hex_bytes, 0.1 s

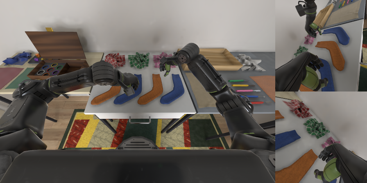R 172 425 452, 0 100 -1, -28 1 96, 36, tips 15 21 124, 21 72 125, 4 73 125, -12 73 122, -27 75 109. L -33 409 290, -1 100 0, -66 0 -75, 36, tips 15 -21 125, 21 -72 125, 4 -73 125, -12 -72 122, -27 -75 109. Base. Head 0 55. Camera 1291, 0 82 57, 100 0 0

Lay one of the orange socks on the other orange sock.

8378678427FC7FF81D9E18008008008008008008008008008008008008008008008657DC85F7F77F98819F9800800800800800800800800800800800800800800800800800800800800
